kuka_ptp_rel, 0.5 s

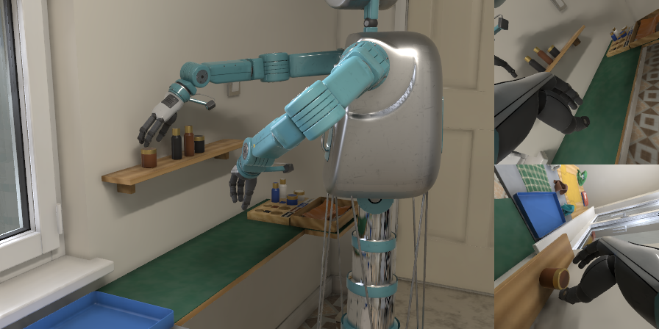R joints 88 -10 -88 43 78 -43 -33, 616 138 390, 49 -9 -87, 17 99 0, 57, tips 15 11 125, 22 83 125, 4 83 125. L joints 50 76 -87 126 49 -15 10, 344 199 243, 15 -21 -97, -56 79 -26, 26, tips 15 -27 124, 21 -67 125, 4 -68 125. Torso joints 440. Base. Camera -33 1699 678, 23 -95 -21, -97 -23 -1

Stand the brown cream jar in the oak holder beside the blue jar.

R: PTP_REL {A1 -0.46, A2 -0.46, A3 0.24, A4 -1.30, A5 0.32, A6 0.29, A7 -1.18}
R: GRIP(57.4)
L: PTP_REL {A1 0.07, A2 -0.02, A3 -0.06, A4 -0.05, A5 0.12, A6 0.02, A7 -0.09}
L: GRIP(26.3)
